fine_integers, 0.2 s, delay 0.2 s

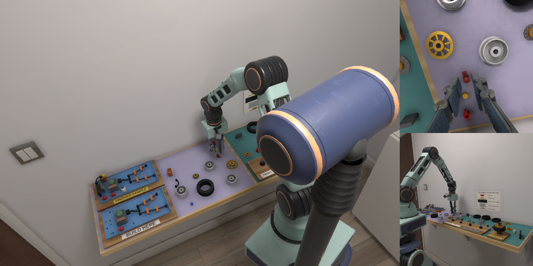R 490 -108 38, -1 0 -100, 32 95 0, 23. Base. Camera -161 465 1005, 57 -43 -70, -68 -72 -11
48977,-10833,3783,-5018,-30895,40,2306,0,0,0

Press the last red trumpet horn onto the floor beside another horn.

48969,-10797,2534,-4990,-30921,58,2307,-1,-5,0
